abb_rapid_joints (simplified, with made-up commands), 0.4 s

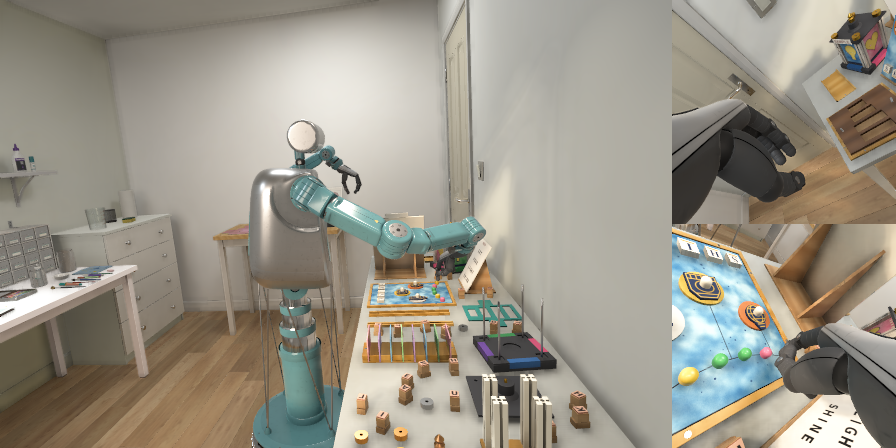R joints 60 32 -42 58 -93 91 92, 535 -253 42, 0 -1 -100, -18 98 -1, 0, tips 33 78 95, 28 99 124, 5 40 64. L joints 96 102 -57 129 98 -79 20, 360 399 334, 0 0 -100, -99 17 0, 20, tips 15 -29 124, 21 -64 125, 4 -64 125. Torso joints 295. Base. Camera -100 -1496 507, 19 97 -17, 98 -20 -8
T_ROB_R: MoveAbsJ [59.8,32.1,-42.0,57.9,-93.1,90.8,92.0], v10, fine, tool0;
T_ROB_R: g_MoveTo 0.0;
T_ROB_R: Set_thumb [32.7,77.9,94.8];
T_ROB_R: Set_index [27.9,98.9,124.5];
T_ROB_R: Set_middle [5.2,40.3,63.7];
T_ROB_L: MoveAbsJ [95.9,101.8,-57.4,128.9,97.6,-78.6,20.2], v10, fine, tool0;
T_ROB_L: g_MoveTo 19.9;
T_ROB_L: Set_thumb [15.2,-29.0,124.0];
T_ROB_L: Set_index [21.5,-63.9,125.2];
T_ROB_L: Set_middle [4.3,-64.0,125.2];
Set_torso [295.0];
Set_base [0.0,0.0,0.0];

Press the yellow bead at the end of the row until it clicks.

T_ROB_R: MoveAbsJ [61.4,28.5,-43.5,52.2,-94.7,89.1,89.8], v60, fine, tool0;
T_ROB_R: Set_thumb [32.6,77.9,94.7];
T_ROB_R: Set_index [28.9,109.0,121.4];
T_ROB_R: Set_middle [5.2,40.5,64.4];
T_ROB_L: MoveAbsJ [95.8,101.8,-57.5,129.0,97.5,-78.5,20.2], v10, fine, tool0;
T_ROB_L: g_MoveTo 20.0;
T_ROB_L: Set_thumb [15.1,-28.9,124.0];
T_ROB_L: Set_index [21.5,-64.3,125.2];
T_ROB_L: Set_middle [4.3,-64.5,125.3];
Set_base [0.1,-0.1,0.0];
